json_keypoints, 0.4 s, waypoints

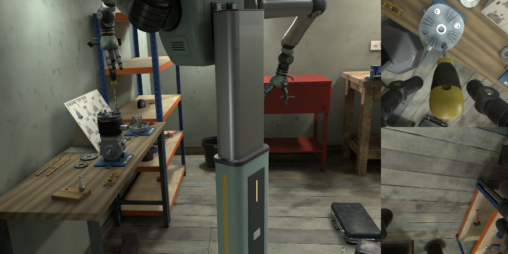R 94 -634 202, 26 5 -96, 62 76 21, 117, tips 0 -68 145, 23 67 147, 0 67 147, -23 67 147. L 545 45 437, 1 -1 -100, 89 -46 1, 48, tips 0 34 145, 23 -103 129, 0 -32 147, -23 -102 129. Base. Camera -784 1033 596, 64 -72 -27, -76 -65 -5
{"right": {"points": [62.6, -640.5, 317.5, 52.0, -686.5, 187.6, 136.6, -582.3, 216.3], "thumb": [0.0, -68.3, 145.1], "index": [23.0, 66.6, 147.1], "middle": [0.0, 66.7, 146.7], "ring": [-23.0, 67.1, 146.8]}, "left": {"points": [543.9, 46.3, 557.5, 574.9, 29.8, 437.8, 514.8, 61.0, 437.2], "thumb": [0.0, 33.9, 144.7], "index": [23.0, -102.8, 129.0], "middle": [0.0, -31.5, 146.9], "ring": [-23.0, -102.4, 129.1]}, "base": [0.0, 0.0, 0.000]}

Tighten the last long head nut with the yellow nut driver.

{"right": {"points": [62.1, -641.0, 317.2, 51.2, -687.6, 187.2, 136.6, -582.4, 216.1], "thumb": [0.0, -69.2, 145.1], "index": [23.0, 65.9, 147.2], "middle": [0.0, 66.5, 147.1], "ring": [-23.0, 66.2, 146.8]}, "left": {"points": [544.0, 42.8, 557.7, 566.8, 31.5, 437.7, 521.5, 54.9, 437.7], "thumb": [0.0, 26.0, 144.8], "index": [23.0, -102.2, 129.0], "middle": [0.0, -21.5, 146.9], "ring": [-23.0, -102.5, 129.0]}, "base": [-0.1, 0.1, 0.001]}
